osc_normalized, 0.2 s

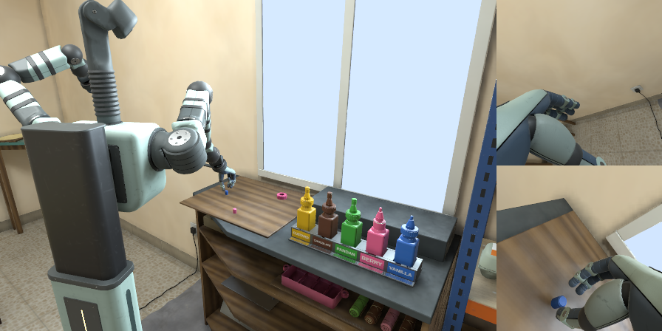R 565 -144 45, 0 0 -100, 92 -38 -1, 28, tips 13 19 105, 20 59 106, 5 59 105, -8 34 55. L 441 332 394, 0 0 -100, -99 -17 0, 81, tips 13 10 103, 18 -89 104, 3 -89 105, -11 -90 102. Base. Camera -693 -611 593, 91 26 -32, 27 -96 -2

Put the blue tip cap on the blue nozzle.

[-0.002, 0.002, -0.065, -0.004, -0.005, 0.000, 0.62, 0.000, 0.031, 0.000, -0.001, -0.034, 0.000, 0.000, -0.026, 0.000, 0.000, 0.000, 0.000, 0.000, 0.000, 0.000, 0.000, 0.000, 0.000, -1.00, 0.000, 0.000, 0.000, 0.000, 0.000, 0.000, 0.000, 0.000, 0.000, 0.000, 0.000, 0.000, 0.000, 0.000, 0.000]
